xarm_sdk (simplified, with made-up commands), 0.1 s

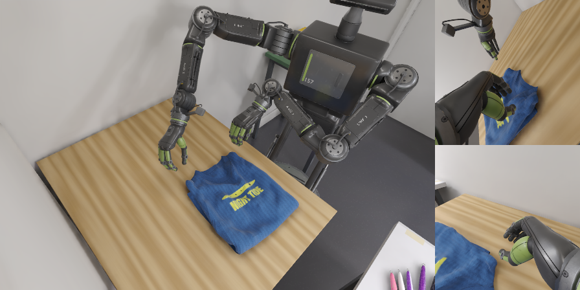R 613 -263 133, 15 46 -87, 98 -16 9, 27, tips 15 26 124, 21 68 125, 4 68 125, -13 68 122, -28 70 109. L 371 -163 130, 22 16 -96, -88 47 -12, 27, tips 15 -25 124, 21 -67 126, 4 -68 125, -12 -69 121, -27 -71 109. Base. Camera 1034 146 875, -58 -36 -74, -58 81 6
right.set_servo_cartesian([612.6, -263.3, 132.7, 174.2, -28.6, 83.3])
right.set_gripper_position(243)
right.move_thumb(15.3, 25.9, 123.9)
right.move_index(20.9, 68.2, 125.3)
right.move_middle(3.6, 68.5, 125.2)
right.move_ring(-12.9, 67.8, 122.0)
right.move_little(-27.6, 70.3, 108.9)
left.set_servo_cartesian([370.9, -163.1, 129.5, -173.0, 14.2, -116.4])
left.set_gripper_position(242)
left.move_thumb(15.0, -25.4, 124.0)
left.move_index(21.3, -67.5, 125.5)
left.move_middle(3.8, -67.9, 125.3)
left.move_ring(-12.1, -68.6, 121.3)
left.move_little(-27.2, -70.5, 109.1)
base.move(0.0, 0.0, 0.0)

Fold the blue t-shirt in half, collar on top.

right.set_servo_cartesian([607.4, -265.8, 145.1, 174.2, -23.4, 83.9])
right.set_gripper_position(242)
right.move_thumb(15.2, 26.0, 123.9)
right.move_index(20.9, 68.3, 125.4)
right.move_middle(3.6, 68.4, 125.2)
right.move_ring(-12.9, 68.0, 122.0)
right.move_little(-27.6, 70.4, 108.9)
left.set_servo_cartesian([373.8, -163.0, 144.5, -173.6, 11.3, -116.6])
left.set_gripper_position(241)
left.move_thumb(15.1, -25.5, 124.0)
left.move_index(21.4, -68.0, 125.4)
left.move_middle(3.7, -68.1, 125.0)
left.move_ring(-12.1, -68.7, 121.3)
left.move_little(-27.1, -70.6, 109.0)
